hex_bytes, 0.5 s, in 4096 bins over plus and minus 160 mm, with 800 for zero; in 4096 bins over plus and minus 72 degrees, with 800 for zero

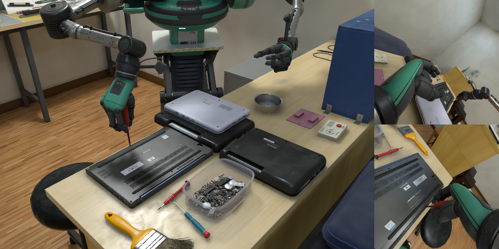R -187 494 829, 4 99 16, -50 16 -85, 10, tips 15 33 124, 23 59 125, 6 56 125, -10 43 56, -22 42 51. L 239 377 1042, -89 2 -46, -46 3 89, 42, tips 15 -18 124, 23 -75 126, 6 -75 125, -10 -40 66, -21 -39 60. Base. Camera 584, -1 51 86, 100 2 0

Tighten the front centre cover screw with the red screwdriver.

80E7EF7BA7CA74138EFE78008008008008008008008008008008008008008008008008008008008008008FE800800800800800800800800800800800800800800800800800800
